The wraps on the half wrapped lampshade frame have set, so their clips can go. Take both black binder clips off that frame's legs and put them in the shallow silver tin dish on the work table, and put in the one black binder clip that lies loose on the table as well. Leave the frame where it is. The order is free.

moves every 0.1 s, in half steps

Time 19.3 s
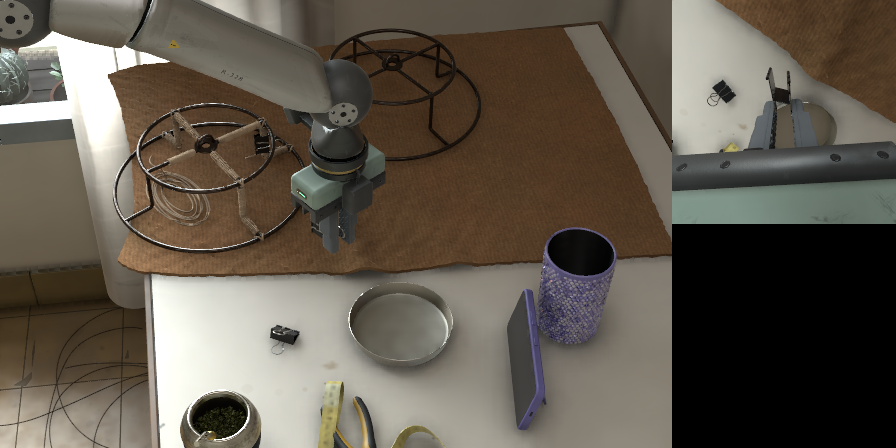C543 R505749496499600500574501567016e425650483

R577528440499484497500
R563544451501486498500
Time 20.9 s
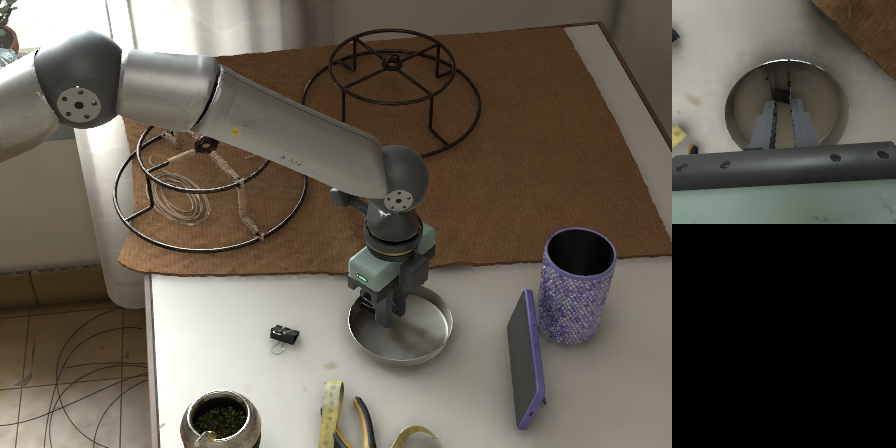C543 R519769485500600500566500575024e438670478

hold
hold
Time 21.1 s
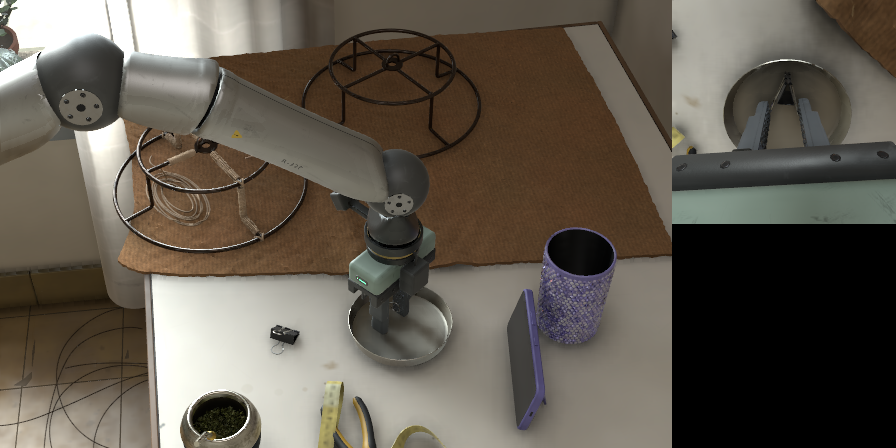C543 R519770485500600500566500575030e439670478

R500498500500500500512
hold
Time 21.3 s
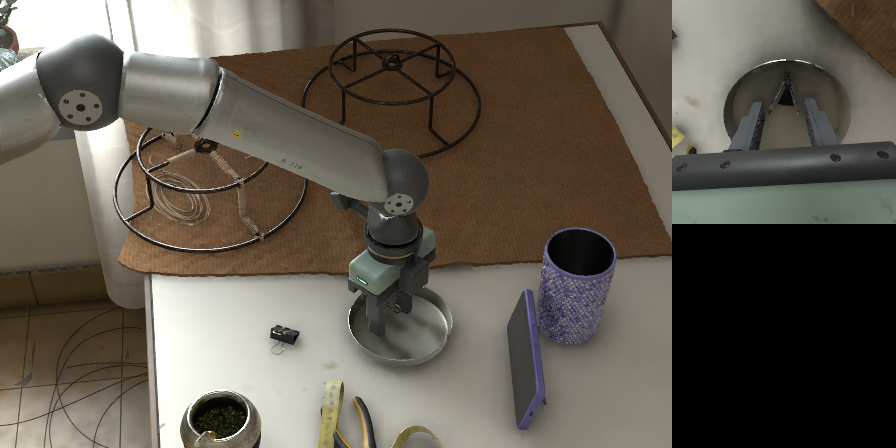C543 R519770485500600500566500575041e439670478

hold
hold
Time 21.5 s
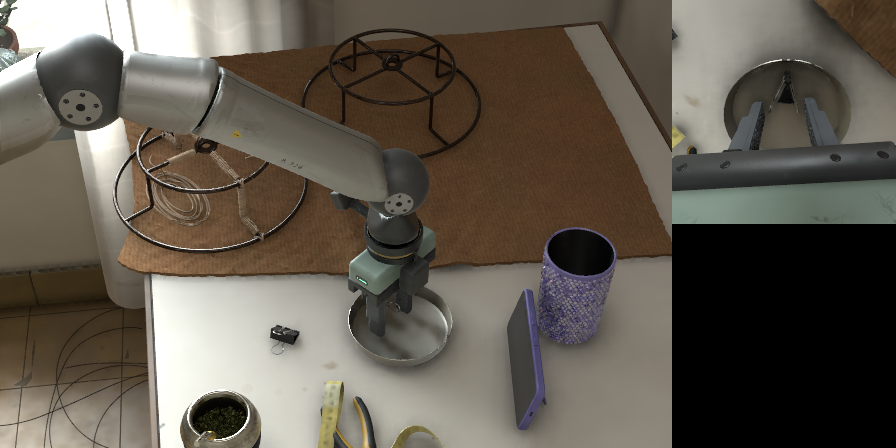C543 R519770485500600500566500575042e439670478

R499486502
R499468502500498500500
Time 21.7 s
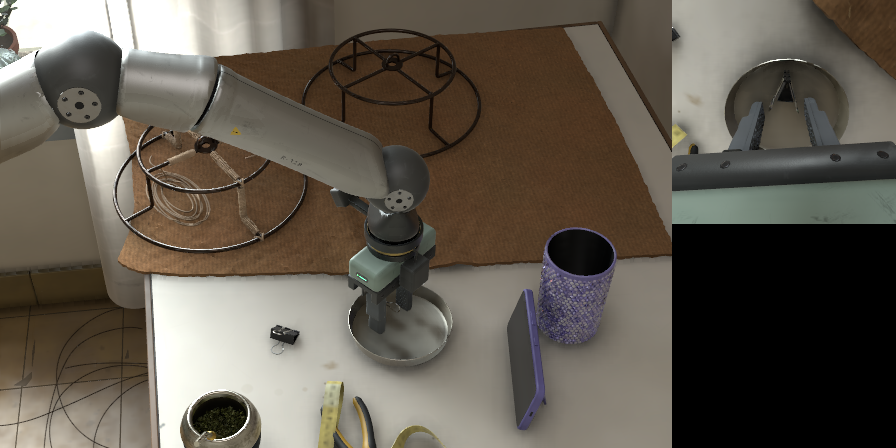C543 R519769485500600500566500575042e438669478

R499440502500492500500
R498416508500484500503
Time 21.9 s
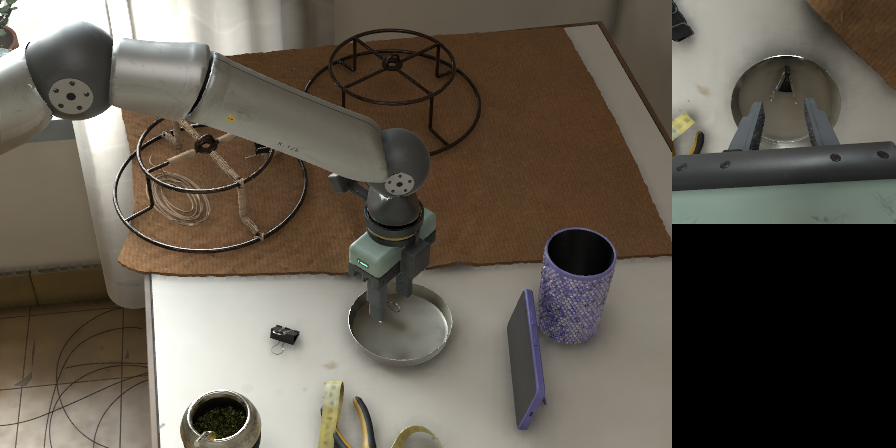C543 R519763485500600500564500577042e437666477

R488406526500476500500
R478416545500470500500
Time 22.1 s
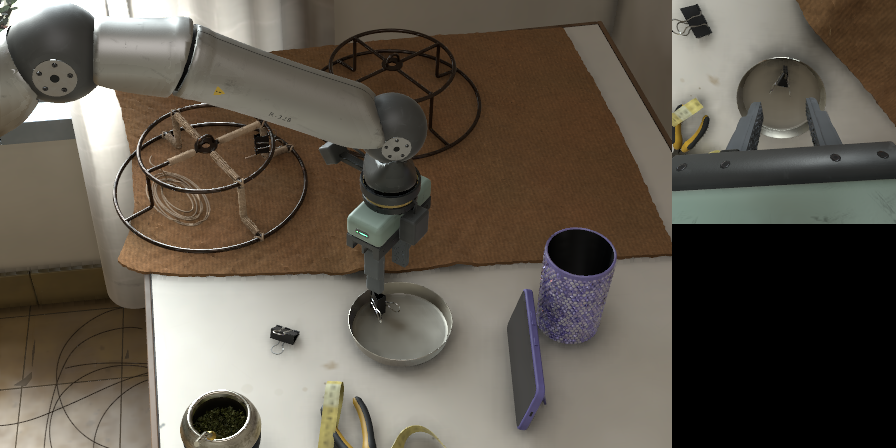C543 R517750489500600500555500584045e434661478

R467440567500466500500
R459464584499466502500
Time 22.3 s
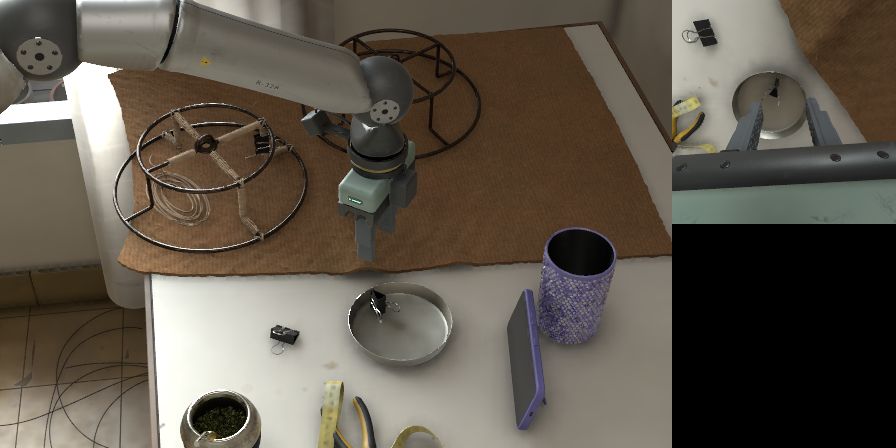C543 R514745494501600500546500589045e430656480

R454486595499466502500
R454498595500466500503
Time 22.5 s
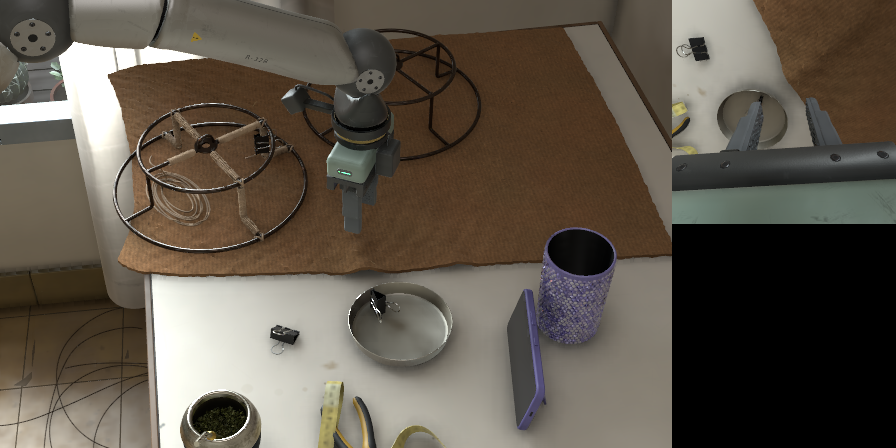C543 R508743507500600500531500595045e427653484

R453500597500466500500
R453500597500466500500
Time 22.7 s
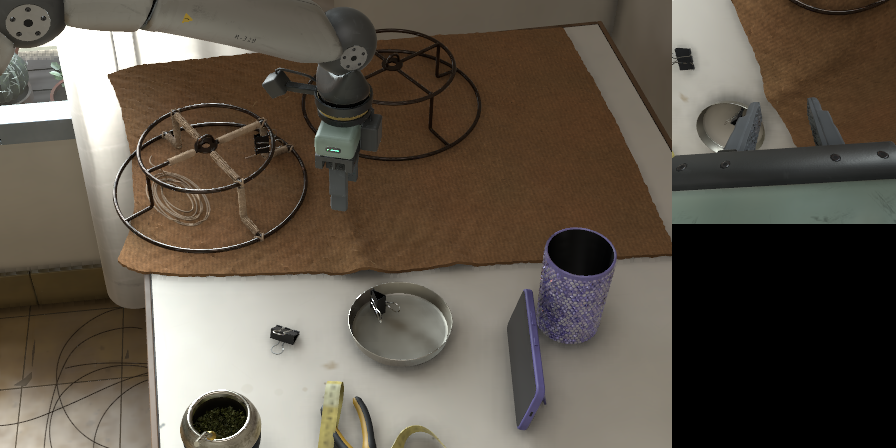C543 R503743518500600499518501598048e425652488

R453500597500468500500
R454500595500468500500
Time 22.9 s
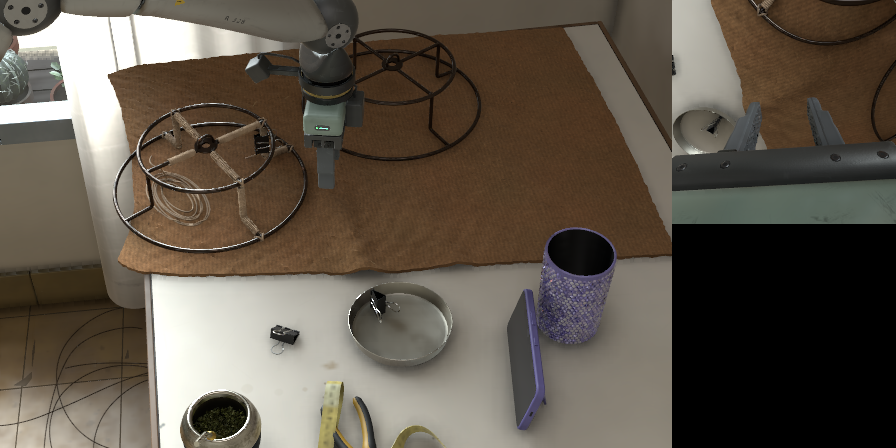C543 R498743529501600499506501600048e422651492

R453502597499466502500
R453502597500466500503
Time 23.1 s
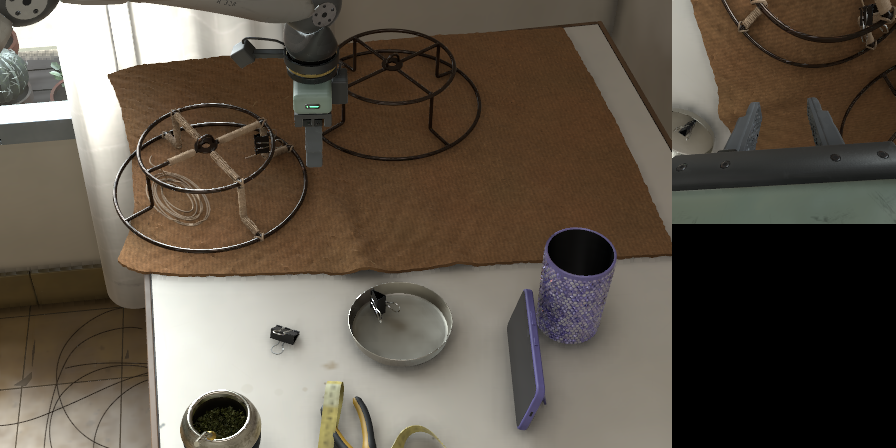C543 R494743537500600499496501600048e421651496

R453500597500466500500
R454500595502466501500
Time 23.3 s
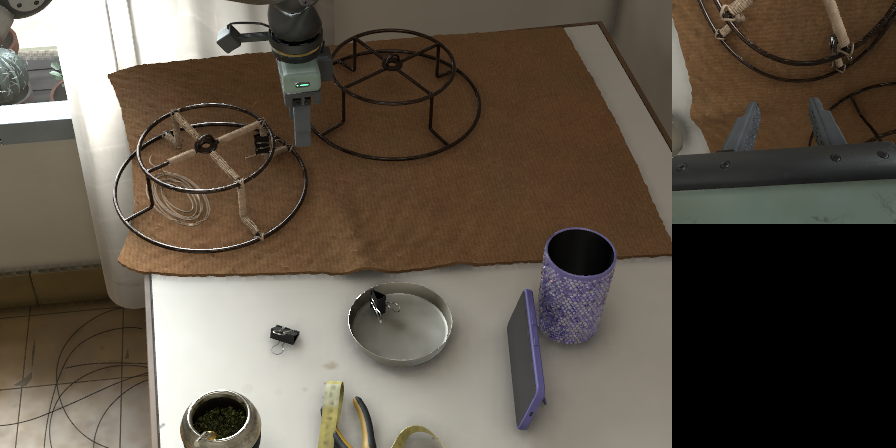C543 R489743547500600499483501599051e419651500

R457506591502468501500
R460512582500472500500
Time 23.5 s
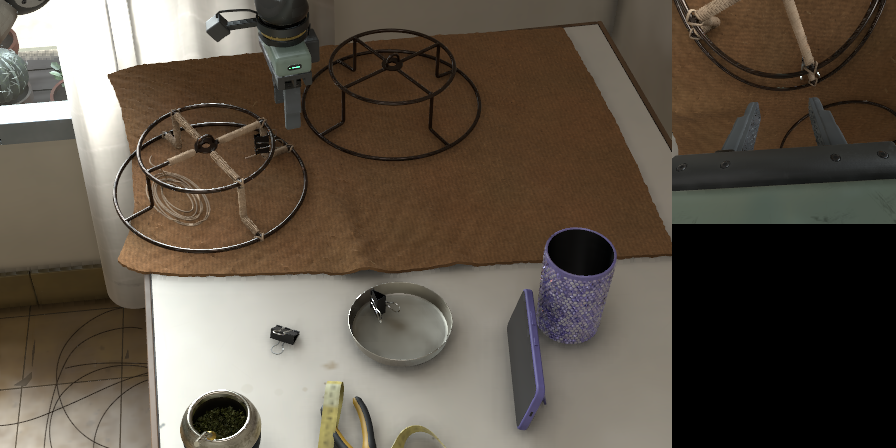C543 R483744560500600500468500595051e418653505

R472516558500480500500
R486520531500486500500
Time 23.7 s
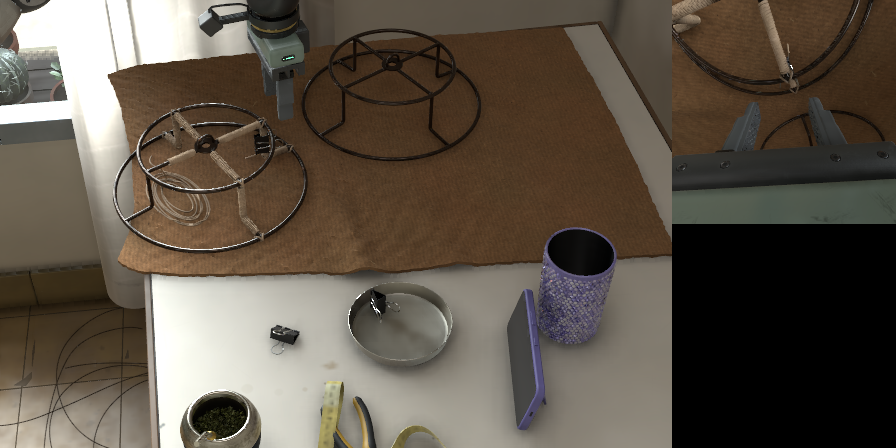C543 R480746565500600499462501592051e418655508

R495512511
R499504504
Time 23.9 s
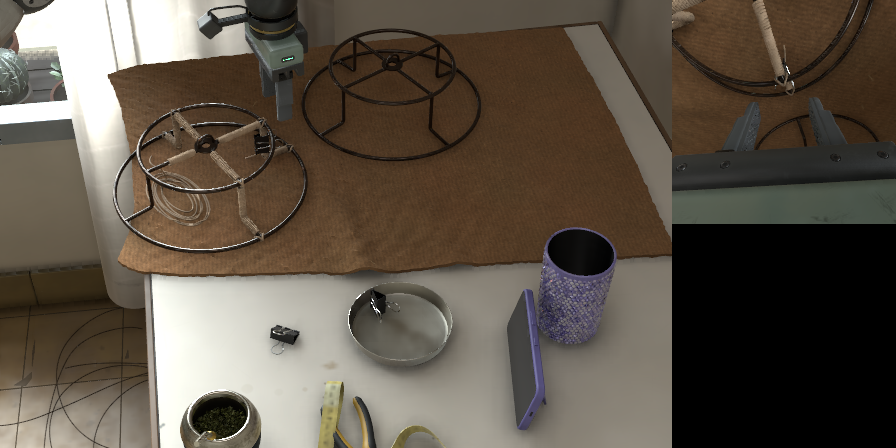C543 R480747566500600499460501592051e418656509

hold
hold
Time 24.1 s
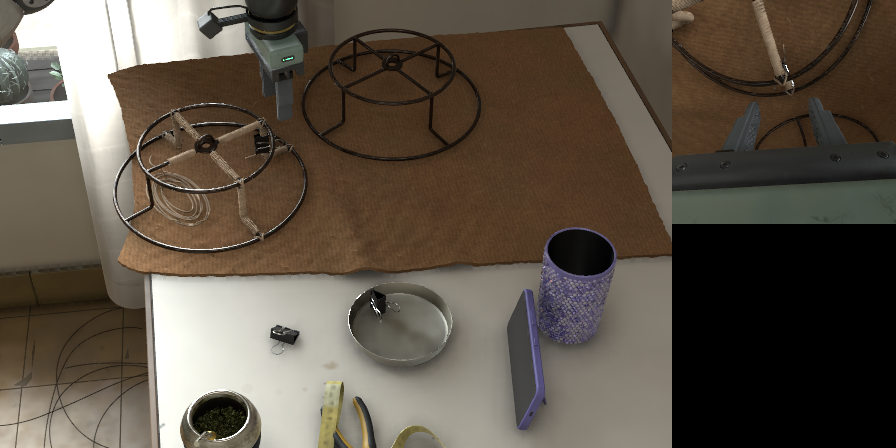C543 R480747566500600499460501592051e418656509

R501512498
R503526499
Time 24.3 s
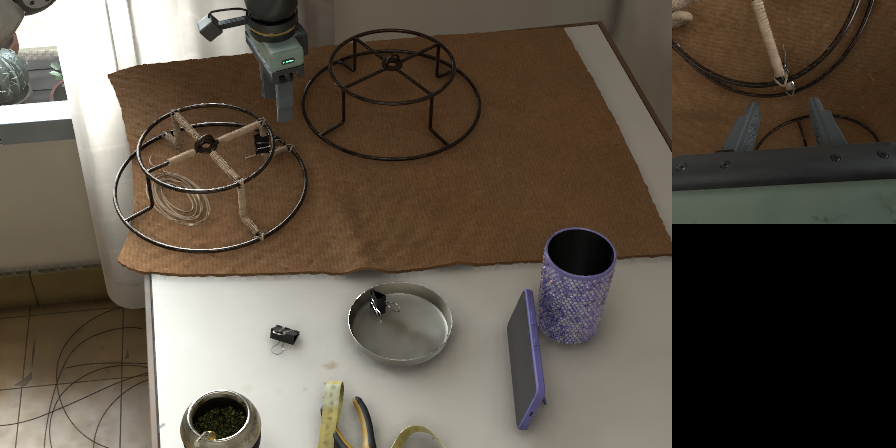C543 R480749566500600499460501592051e418656509

R503542499
R502550501500498500500
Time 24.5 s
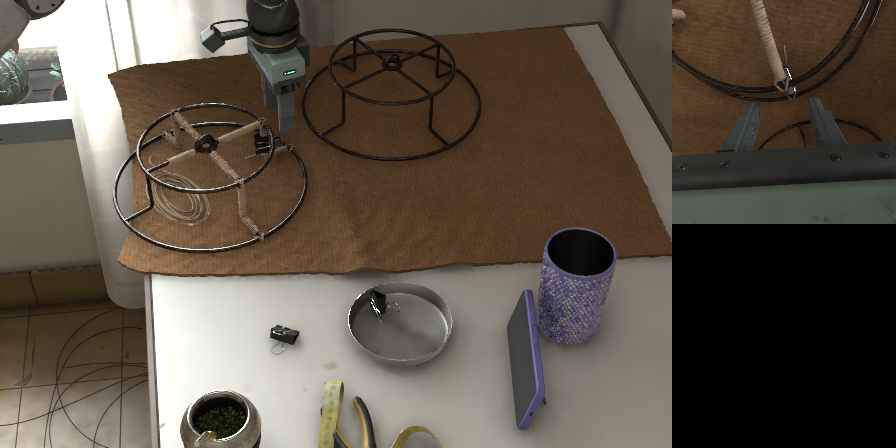C543 R480754566500600499460501592051e419658510

R502552501
R500548500
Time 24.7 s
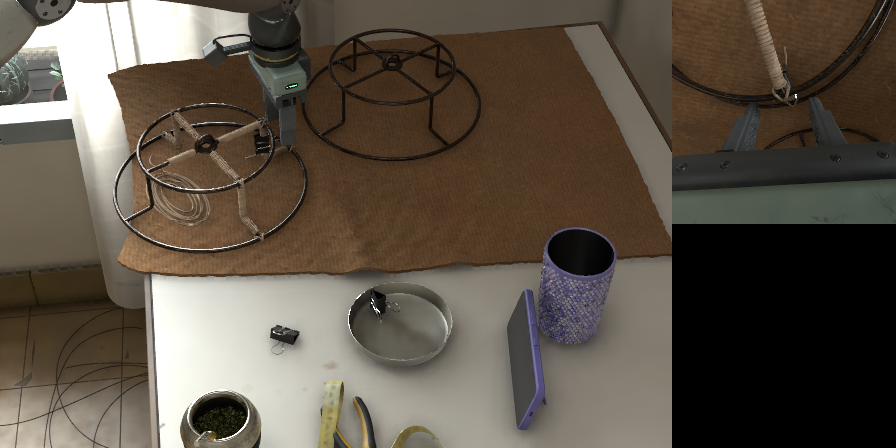C543 R481760566500600499459501591051e420661511

R500540500
R500530500
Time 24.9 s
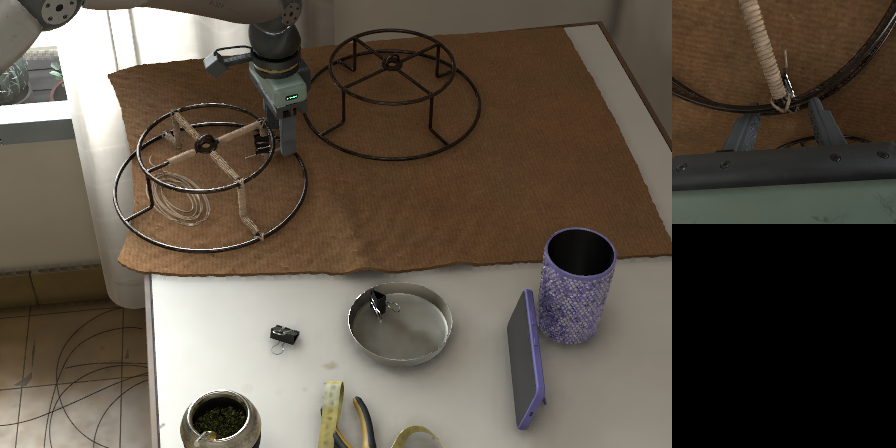C543 R481764566500600499459501591051e421663512

R500516500
hold
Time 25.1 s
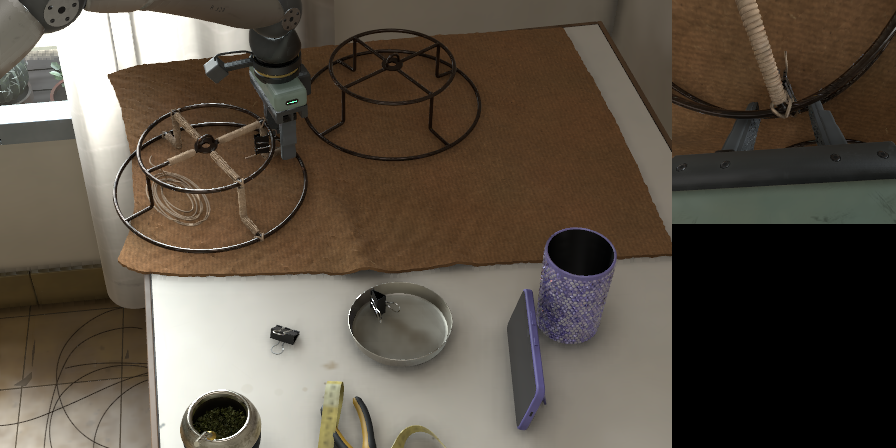C543 R480765566500600499459501591051e422664512

hold
R500500500500500500460
R500500500500500500460
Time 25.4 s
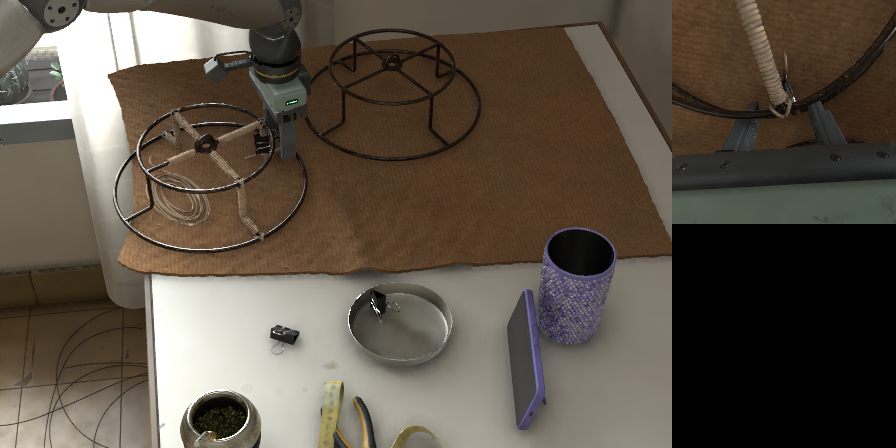C543 R480765566500600499459501591051e422664512

R500500500500500500460
R500500500500500500475
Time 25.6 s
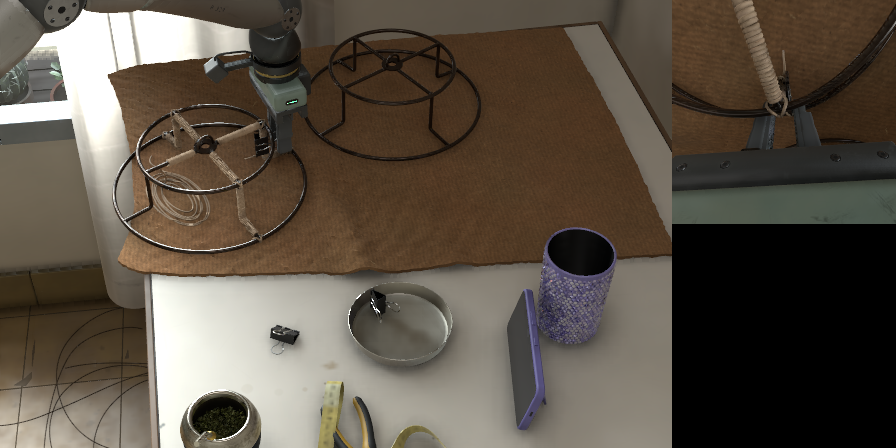C543 R480765566500600499459501591019e422664512

hold
hold
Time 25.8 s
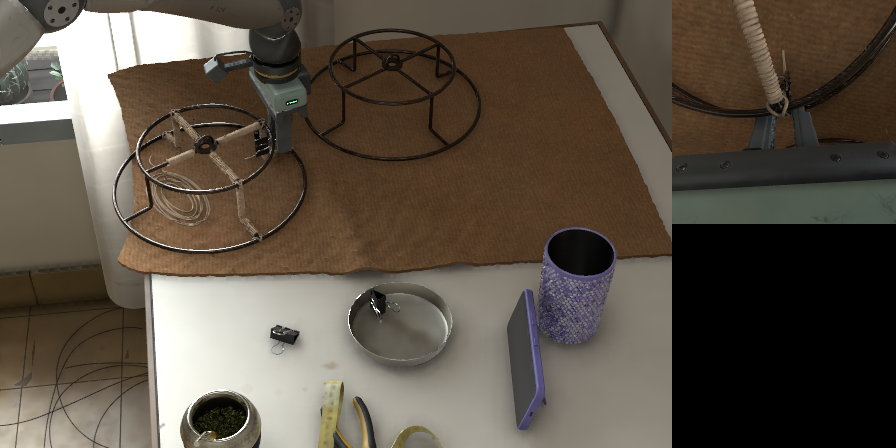C543 R480765566500600499459501591016e422664512

hold
hold
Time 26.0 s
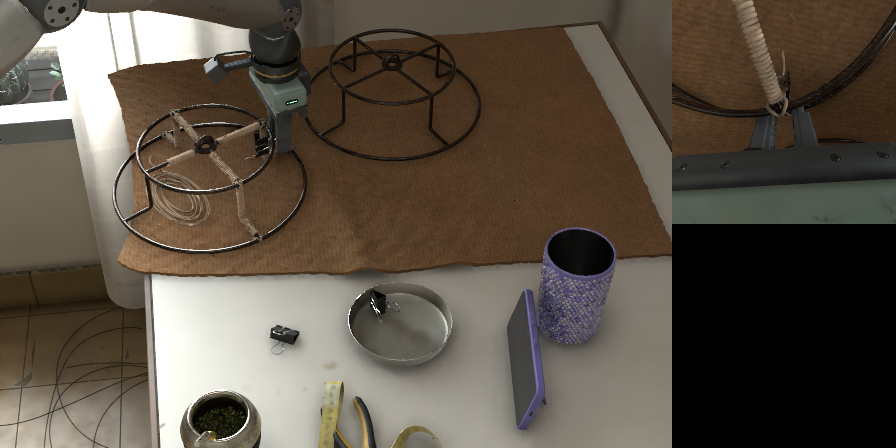C543 R480765566500600499459501591015e422664512

hold
R511500504
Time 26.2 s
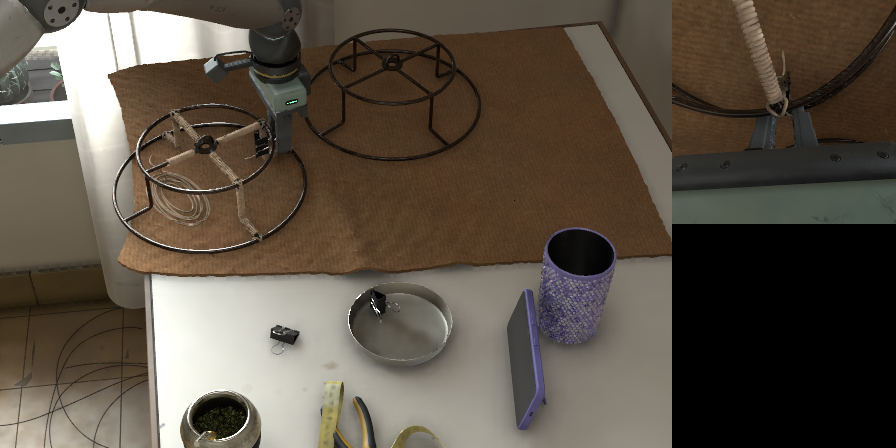C543 R480765566500600499459501591015e422664512

R522500509
R529498513
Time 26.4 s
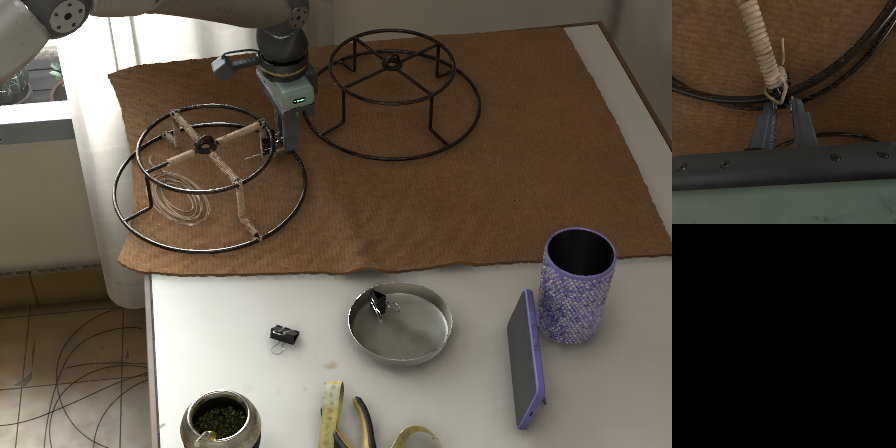C543 R483765567500600499459501591015e423666513

R531494514
R527480513
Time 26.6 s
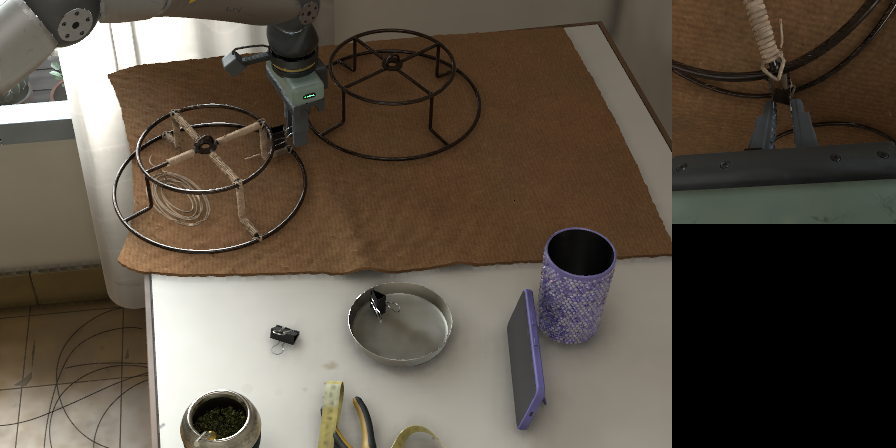C543 R486764569500600499459501591015e424670514

R521462506
R518438491500498500500
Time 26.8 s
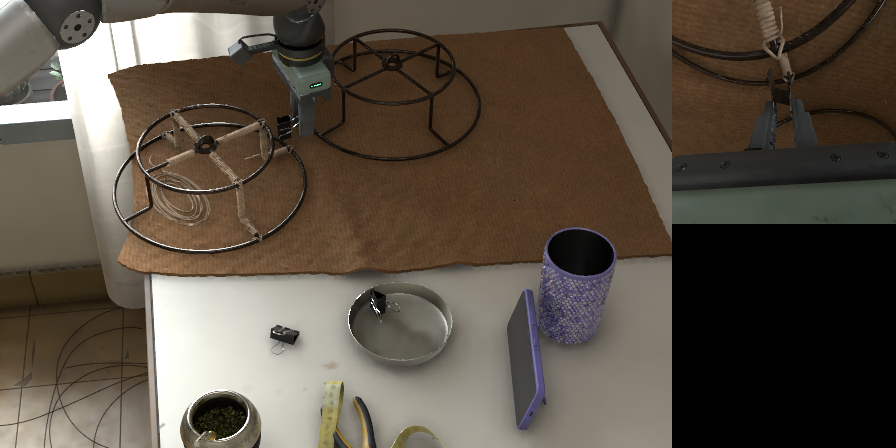C543 R489759569500600499459501591015e425671514

R520428470500496500500
R528442442500496500500
